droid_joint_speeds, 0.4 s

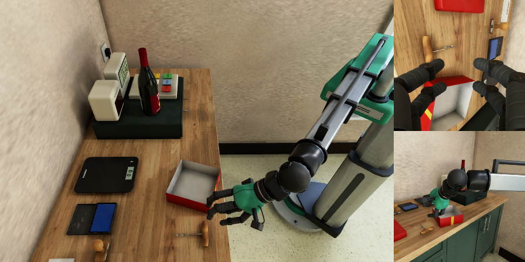R joints -94 177 211 -36 -62 58, 111 988 152, 49 50 -72, 50 51 70, 38, tips 18 -27 147, 18 27 147, -18 27 147, -18 -27 147. Torso joints 908. Camera -72 1272 811, 49 -52 -70, -72 -69 1

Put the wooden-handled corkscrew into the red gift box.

[0.00, 0.001, 0.001, 0.01, 0.00, -0.01, 0.70, 0.000, 0.000, 0.000, 0.000, 0.000, 0.000, 0.000, 0.000, 0.000, 0.000, 0.000, 0.000, -0.070]
